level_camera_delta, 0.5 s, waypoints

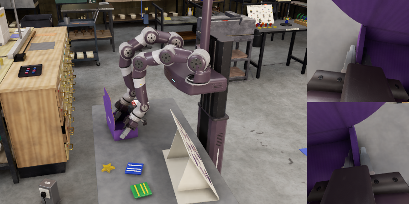R -266 997 1747, -57 81 -16, -33 -5 94, 15. L -195 996 1537, -58 78 -23, -33 3 94, 14. Base. Camera 1026, 0 45 89, 100 1 0

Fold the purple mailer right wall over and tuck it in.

R499507500498501508495 L500508498498500504496 B500500500
